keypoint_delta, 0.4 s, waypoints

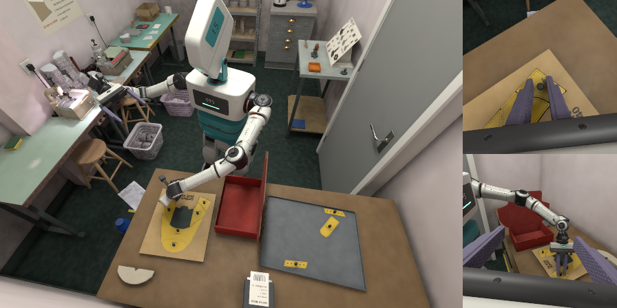R -477 650 770, 78 23 -58, -61 10 -79, 128. L -363 1043 523, -41 87 29, 56 -1 83, 24. Base. Camera 1078, -1 79 62, 100 2 0

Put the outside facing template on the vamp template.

R500500500 L525380432510503503502503496 B500500500
